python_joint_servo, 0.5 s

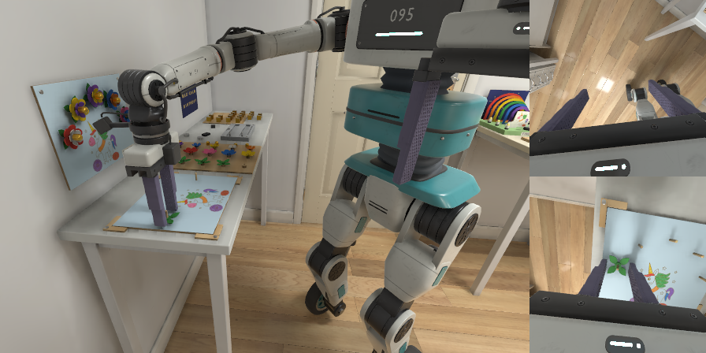R joints 80 13 -93 44 -93 79 -110, 612 -153 25, 0 0 -100, -62 -79 0, 46. L joints -35 128 38 119 116 -73 48, 386 275 217, 0 0 -100, 0 -100 0, 128. Torso joints 373. Base. Camera 686 353 352, -49 -75 -45, -84 54 2
right.servo_j([1.393, 0.228, -1.629, 0.773, -1.620, 1.377, -1.923])
right.gripper.move(0.046)
left.servo_j([-0.603, 2.237, 0.658, 2.070, 2.026, -1.277, 0.834])
left.gripper.move(0.128)
torso.move(0.373)
base.move(0.000, 0.000, 0.000)

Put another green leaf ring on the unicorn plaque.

right.servo_j([1.475, 0.528, -1.622, 1.250, -1.621, 1.446, -1.815])
